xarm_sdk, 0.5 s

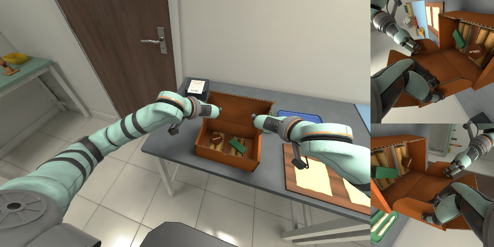R 529 -81 985, 80 -7 -59, 10 100 1, 8, tips 12 20 104, 17 38 104, 4 44 104. L 528 88 985, 80 8 -60, -11 99 -1, 16, tips 12 -14 105, 17 -42 106, 4 -43 105. Base. Head 20 42. Camera 139 28 1361, 61 25 -75, 34 -94 -5
right.set_servo_cartesian([529.3, -80.8, 985.2, 178.8, 53.5, 173.4])
right.set_gripper_position(82)
right.move_thumb(11.9, 20.4, 104.4)
right.move_index(17.2, 37.6, 103.9)
right.move_middle(3.5, 44.1, 104.5)
left.set_servo_cartesian([528.1, 88.2, 985.3, -179.1, 53.3, -173.1])
left.set_gripper_position(168)
left.move_thumb(11.7, -14.3, 105.0)
left.move_index(17.3, -42.4, 105.6)
left.move_middle(3.9, -43.2, 105.2)
base.move(0.0, 0.0, 0.0)
head.move(19.9, 41.9)

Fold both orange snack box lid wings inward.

right.set_servo_cartesian([523.0, -77.9, 980.0, 177.9, 56.6, 172.7])
right.set_gripper_position(0)
right.move_thumb(13.3, 36.8, 100.6)
right.move_index(16.3, 29.4, 99.9)
right.move_middle(3.5, 39.8, 103.2)
left.set_servo_cartesian([522.4, 85.7, 979.8, -178.0, 56.8, -172.2])
left.set_gripper_position(0)
left.move_thumb(13.8, -35.8, 101.0)
left.move_index(16.3, -32.3, 101.7)
left.move_middle(3.7, -40.4, 103.2)
base.move(0.0, -0.1, 0.0)
head.move(19.9, 41.8)
